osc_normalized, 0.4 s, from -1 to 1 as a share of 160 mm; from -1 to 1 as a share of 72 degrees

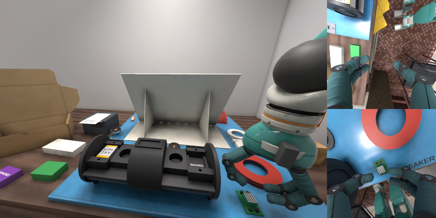R 331 -226 851, 2 5 -100, -62 -78 -5, 30, tips 0 -24 129, 12 23 131, -12 23 131. L 359 260 985, 0 0 -100, -99 15 0, 53, tips 0 36 146, 12 -35 146, -12 -34 147. Base. Head -9 19. Camera 200 -15 1082, 93 -15 -32, -16 -99 0

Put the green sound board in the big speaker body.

[-0.001, 0.009, 0.019, -0.017, 0.028, -0.436, 0.52, 0.000, 0.000, 0.000, 0.000, 0.000, 0.000, 0.000, 0.000, 0.000, 0.000, 0.000, 0.000, 0.000, 0.000, 0.000, 0.16, 0.000, 0.000, 0.000, 0.000, 0.000, 0.000, 0.000, 0.000, 0.000, 0.000, 0.000, 0.000, 0.000, 0.000]
